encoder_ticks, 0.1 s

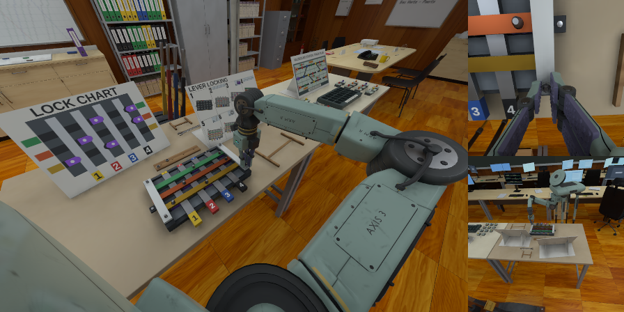R joints 33 109 -85 110 -71 88 14, 642 190 69, 0 0 -100, 89 -45 0, 12. Torso joints 618. Base. Camera 231 37 513, 65 32 -68, 44 -90 0
2419,3285,1079,3294,1245,3052,2212,12,618,0,0,2048

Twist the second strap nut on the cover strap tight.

2419,3290,1076,3297,1246,3050,2561,0,619,0,0,2048
